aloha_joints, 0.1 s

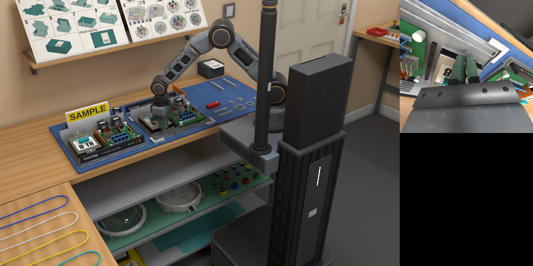R joints -51 37 100 0 43 -167, 354 370 922, 0 0 -100, -63 78 0, 8. Torso joints 536. Base. Camera -1029 1065 1810, 72 -46 -52, -55 -83 -2
[-0.898, 0.639, 1.748, -0.002, 0.755, -2.918, 0.09, 0.536, 0.000, 0.000, 0.000]

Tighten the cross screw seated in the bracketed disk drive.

[-0.898, 0.639, 1.748, -0.002, 0.755, -2.807, 0.08, 0.536, 0.000, 0.000, 0.000]
